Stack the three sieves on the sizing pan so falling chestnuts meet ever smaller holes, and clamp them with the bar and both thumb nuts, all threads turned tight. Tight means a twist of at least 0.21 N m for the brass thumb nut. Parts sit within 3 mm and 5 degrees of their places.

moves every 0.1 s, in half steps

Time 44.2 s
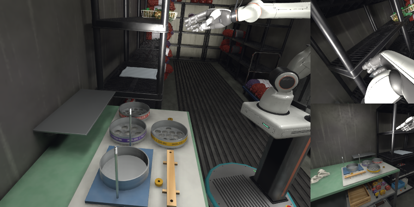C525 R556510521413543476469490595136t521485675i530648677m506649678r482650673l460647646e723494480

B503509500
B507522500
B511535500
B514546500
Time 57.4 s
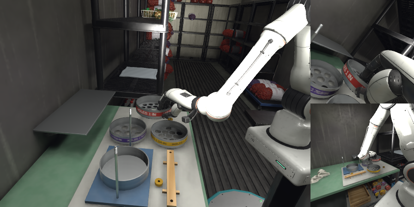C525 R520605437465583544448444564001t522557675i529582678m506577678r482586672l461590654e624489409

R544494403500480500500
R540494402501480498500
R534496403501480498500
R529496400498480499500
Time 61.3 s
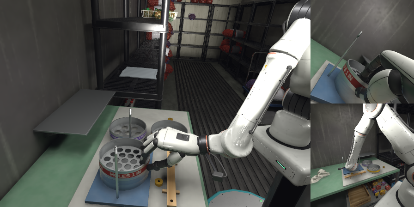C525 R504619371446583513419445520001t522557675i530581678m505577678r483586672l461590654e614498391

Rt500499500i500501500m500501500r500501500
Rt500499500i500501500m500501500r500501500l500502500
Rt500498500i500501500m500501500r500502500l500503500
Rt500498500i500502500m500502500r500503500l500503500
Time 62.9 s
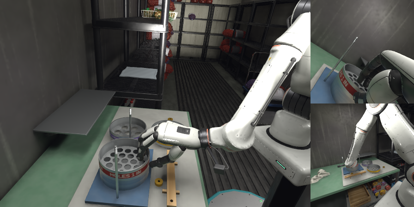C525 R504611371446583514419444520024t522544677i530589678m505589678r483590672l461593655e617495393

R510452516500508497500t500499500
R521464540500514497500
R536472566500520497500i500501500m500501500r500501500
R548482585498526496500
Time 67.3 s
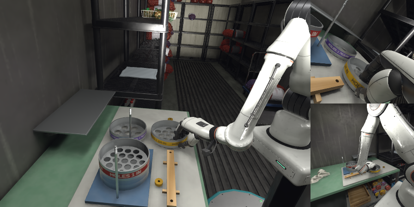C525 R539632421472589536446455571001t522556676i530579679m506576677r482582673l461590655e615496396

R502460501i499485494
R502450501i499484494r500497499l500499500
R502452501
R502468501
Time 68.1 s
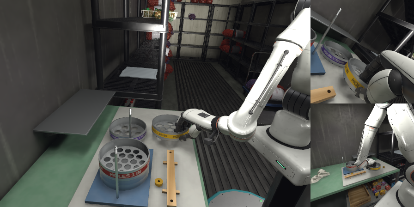C525 R539622421472589535447455572001t522556676i529580679m506576677r482581673l461589655e624490401

R500440482504494501500
R500424463503490503500
R499424446502488501500
R497428431503486500500
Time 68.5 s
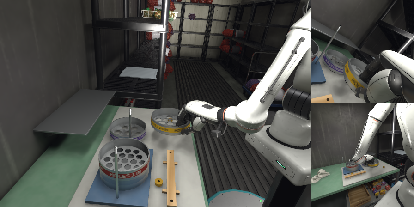C525 R538608413470589535442454567001t522556676i529580679m506576677r482581673l461589655e636486405

R495436421503486500500
R491446416502486501500
R487452412502482501500
R481460412502478501500
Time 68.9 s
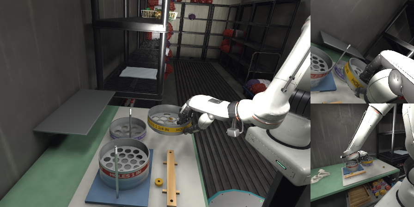C525 R536596395466588532435453560001t522556676i529580679m506576677r482581673l461589655e642484406

R473466413502474501500t501524491r501497499
R459478416503470503500
R447490427503468503500
R432506444502466504500
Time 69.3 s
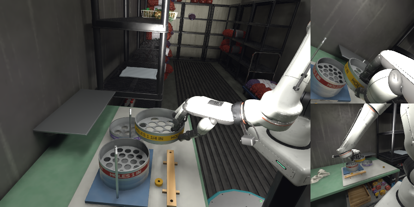C525 R527591377460588526424452544001t522556676i529580679m506576677r483581673l461589655e640485403

R419518462502466504500
R414532480500470503500
R416538493499474504500
R435542502499478504500
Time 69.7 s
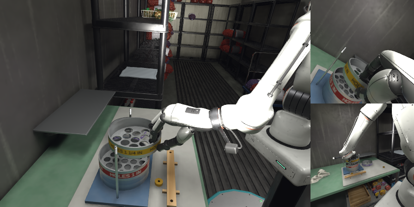C525 R509598370455588517416452526001t522556676i529580679m506576677r483581673l461589655e630488399

R459538504499484504500
R482522505500492506500
R496504502
hold
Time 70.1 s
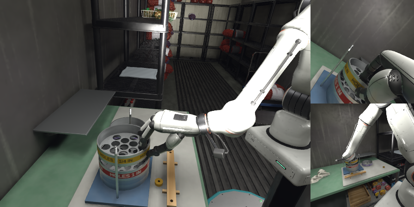C525 R503603370453587514415451520001t522556676i529580679m506576677r483581673l461589655e624491398

hold
R502506504500500506500
R503514505501500508500
R505518504
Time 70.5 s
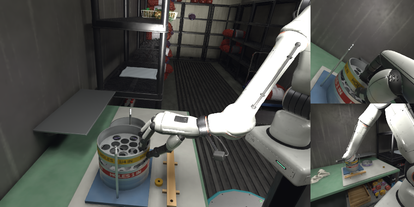C525 R503605371451586514416449520001t522556677i529580679m506576677r483581673l461589655e623491397

R504514501
R504510501
R504504501
R503500503500500500500
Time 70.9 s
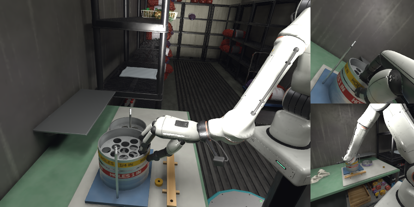C525 R503608371450586514417448520001t522556676i529580679m506576677r483581673l461589655e621493396

R500500503498500499500
R499498504498500499500
R500500503498500496500t501518494i500488496m500497499
R500500503498500496500t500506498i500496498m500499499r500499500
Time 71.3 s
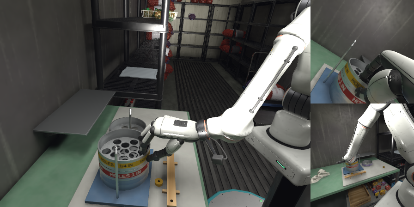C525 R503609371453587513415451521001t522556677i529580679m506576678r483581673l461589655e621492397

Rt500499500i500501500m500501500r500501500l500501500
Rt500499500m500501500
Rt500498500i500501500m500502500r500502500l500503500
Rt500498500i500502500m500502500r500503500l500503500
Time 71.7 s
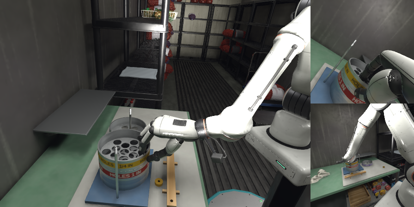C525 R503609371454588512415452521005t522554677i529582679m506578678r483583673l461590655e622492397

Rt500494500i500505500m500506500r500506500l500505500
Rt499489500i500509499m500510500r500509500l499510500
Rt499492500i500506499r500505500l500508500
Ri500502500r500501500l500503500
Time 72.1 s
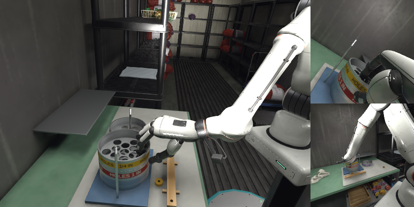C525 R503609371454588512415452521023t521544677i529590678m506587678r483591673l461600655e621492397

Rm500502500l500498500
Rl500496500
Rl500496500
Rl500495500
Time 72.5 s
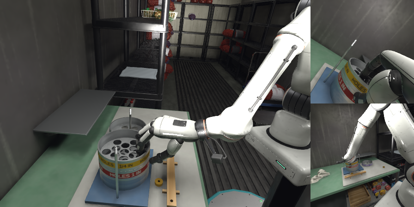C525 R503609371454588512415452521024t521543677i529589678m506589678r483590673l461596655e621492397

Rl500496500
R502494501
R503472503
R502448504
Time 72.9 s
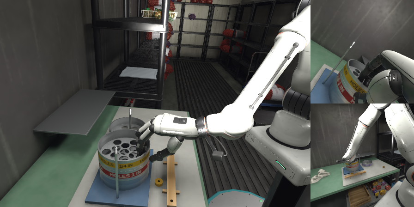C525 R503605371453588512415452521024t521543677i529589678m506589678r483590673l461593655e623491398

R502436507500502500500
R502440513500504503500
R504454535500508506500
R503468561502512507500i500501500
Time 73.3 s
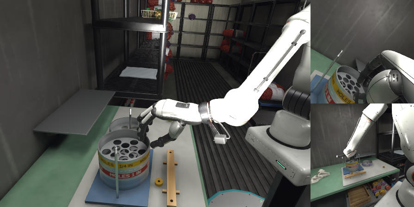C525 R503594376452586515417450525024t521543677i529589678m506589678r483590673l461593655e630488402

R500482585503514508500
R498496597502516507500t500499500m500501500r500501500l500501500
R494508598500518506500
R488516599500520503500
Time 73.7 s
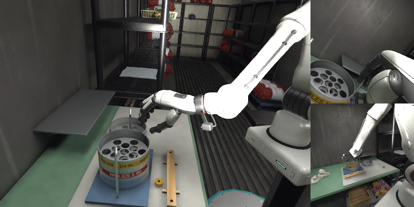C525 R502594397450584521423446534026t521543677i529590678m506590678r483591673l461594655e631487406

R485526596500518497500
R481532595500518497500i500501500
R478538589500516497500
R476544585498512499500
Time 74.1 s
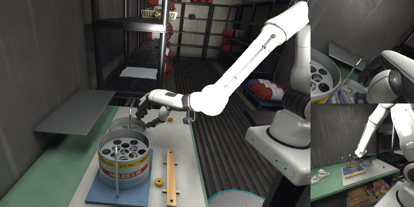C525 R498601417455586526426448543026t521543677i529591678m506590678r483591673l461594655e624489409

R477556578498508499500
R482566564500506500500t500499500m500501500r500501500l500501500
R489568540502506501500
R494558519
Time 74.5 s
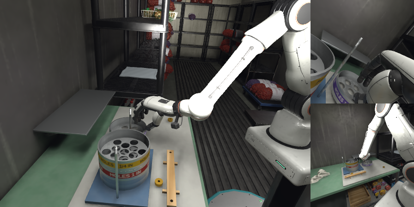C525 R494615429457586527428449547028t521542677i529591678m506591678r483592673l461595655e612495411

R500534506
hold
R503498500
hold
hold
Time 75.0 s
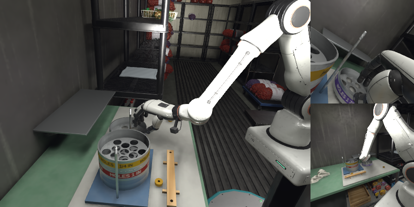C525 R494618429457586528428449547028t521542677i529591678m506591678r483592673l461595655e608497410

hold
hold
R503500500
hold
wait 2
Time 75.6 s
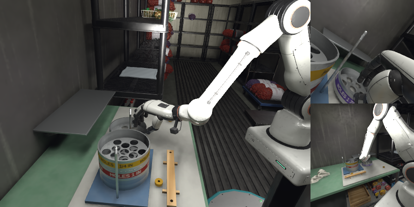C525 R494618429457586528428449547028t521542677i529591678m506591678r483592673l461595655e608497410

R502516501
R502534501
R502544501
R502540501
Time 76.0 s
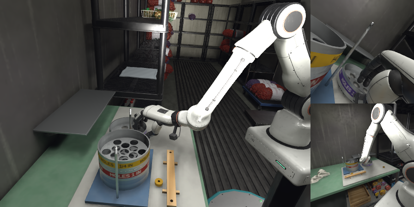C525 R494626429457586528428449547028t521542677i529591678m506591678r483592673l461595655e603500409

R502536501
R503532500
R503520500
hold
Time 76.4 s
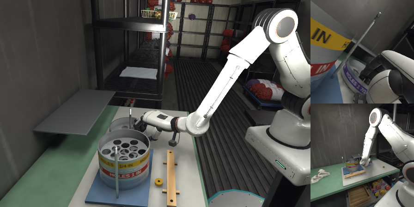C525 R494632429457586528428449547028t521542677i529591678m506591678r483592673l461595655e599504409

hold
Rt500503500i500496500m500498500r500497500l500498500
Rt500506500i500493500m500495500r500494500l500495500
hold
Rt500505500i500493499m500495500r500494500l500496500
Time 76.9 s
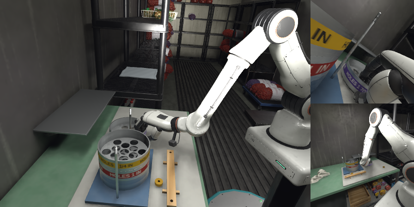C525 R494632429457586528428449547018t521547677i529585679m506587678r483587673l461591655e598504409

Rt500505500i500493499m500495500r500494500l500501500
Ri500494500m500495500r500494500l500501500
Rt500505500i500501500m500495500r500494500
Rt500505500i500501500m500495500r500500499
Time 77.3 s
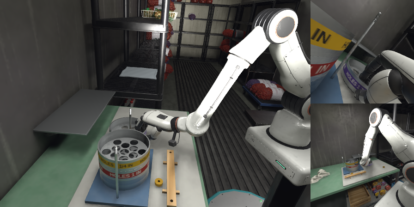C525 R493632429457586528428449547008t521551677i530580678m506581678r483581674l461591655e598504409

Rt500500499m500495500
Rt500499500m500495500
Rt500502500i500498500m500501500
Rt501512497i500494498m500499499
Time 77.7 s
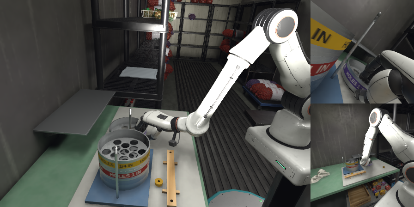C525 R494632429457586528428449547005t521552677i530581678m506576678r483582673l461591655e598504409

Rt502521493i500490496m500497498r500498499l500499500
Rt503526490i499487495m500495497r500497499
R502494501t501517494i499491497m500497498
R502476501t501517494
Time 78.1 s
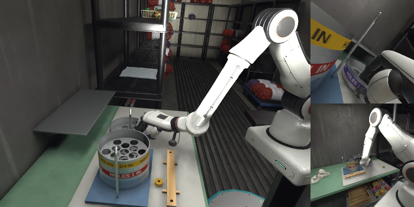C525 R494631429457586528428449547001t522556676i529580678m506576677r482582673l461591655e599504409

R502458501499502502500t501515495
R502448501t501518494i500489496r500496499
R500452500t501520493i500487495m500496498l500499500
R500468500t502523492i500486495m501495498
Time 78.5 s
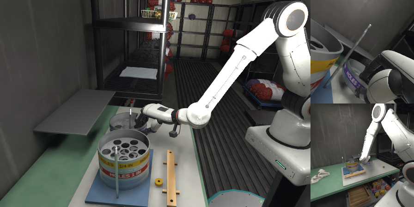C525 R494622429457586527428450548001t522556676i530580678m505576677r482582673l461590655e605499410

R503486500r501495498
Ri499487495
R502496501503500503500
hold
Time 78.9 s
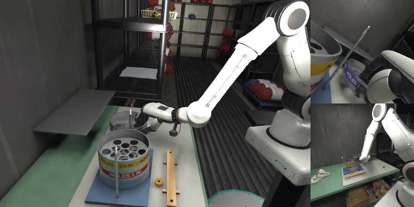C525 R494622429458586527428449548001t522556676i530580678m506576677r483582673l461590655e606499410

hold
R501460498503498503500t500522491l500499500
R503424497
R505398497
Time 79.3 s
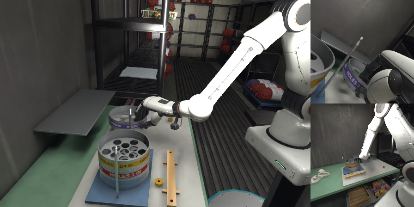C525 R494611429457586528428449547001t522556676i530580678m506576677r483582673l461589655e611495411

R508394494502498501500
R506390490
R507388485
R511392481
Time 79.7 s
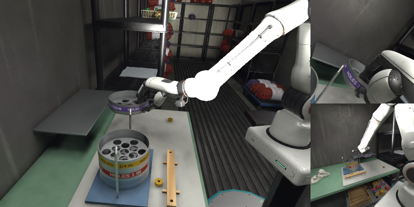C525 R495588426456586527428448546001t522556676i530580678m506576677r483581673l461589655e628487413

R515394473
R519398463503500503500
R521402455503502503500
R524412442
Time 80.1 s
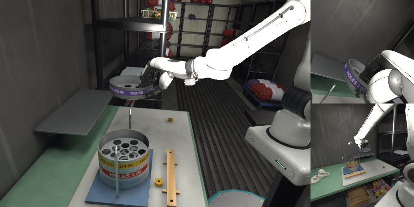C525 R499567417456585528429448546001t522556676i530580678m506576677r483581673l461589655e641484414

R526422430503498500500
R527442417504494501500
R526462409504488501500t499521492l501499500
R522486405503480500500
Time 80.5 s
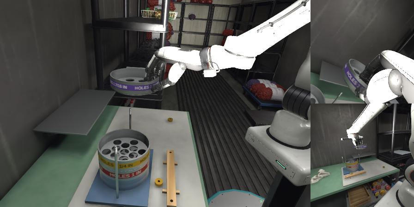C525 R505556399454585527426447541001t522556676i530580678m506576677r483581672l462589655e648483414

R514506408500470500500l499499500
R504524419500464500500
R500538433502464501500
R498562448502466501500
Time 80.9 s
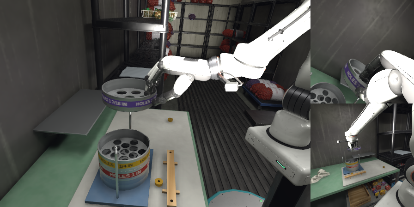C525 R505563381449585516418447520000t522556676i530580678m506575677r483581672l461589655e649483414

R497584458500468503500l500498500
R498598472499474502500
R500602482499482502500
R501594490499488502500
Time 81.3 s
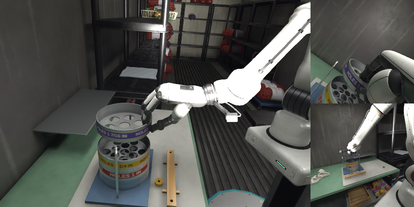C525 R504584375448585508415447506000t522556676i530580678m506575677r483581672l462588655e641484410

R503578497
R503544500
R504514501
Rt498521492l500498499
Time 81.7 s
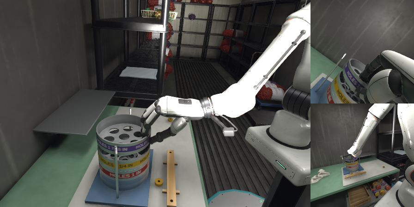C525 R504592374448585506415447505000t522556676i530580678m506575677r483581672l462588655e634486407

hold
hold
hold
R500496503l500499500
hold
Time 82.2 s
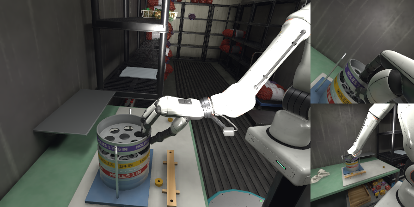C525 R504593374448585506415447505000t522556676i530580678m506575677r483580672l462588655e634486407

R502496504
hold
hold
hold
